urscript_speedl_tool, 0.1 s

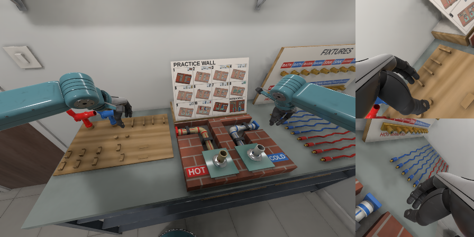R 447 385 386, 0 100 0, 96 0 28, 11, tips 16 34 124, 24 60 125, 7 60 125. L -221 346 363, -1 100 0, -4 0 -100, 48, tips 15 -16 124, 24 -78 125, 6 -78 125. Base. Head 0 43. Camera 508, 0 68 73, 100 0 0

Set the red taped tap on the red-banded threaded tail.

speedl(in_tool([0.000, 0.000, 0.000, 0.00, 0.00, 0.00]), a=5) # right
rq_move(225) # right
set_thumb([0.000, 0.000, 0.000]) # right
set_index([0.000, 0.000, 0.000]) # right
set_middle([0.000, 0.000, 0.000]) # right
speedl(in_tool([-0.254, -0.086, 0.000, 0.03, 0.01, -0.23]), a=5) # left
rq_move(127) # left
set_thumb([0.000, 0.000, 0.000]) # left
set_index([0.000, 0.000, 0.000]) # left
set_middle([0.000, 0.000, 0.000]) # left
set_base([0.000, 0.000, 0.00])
set_head([0.00, 0.00])
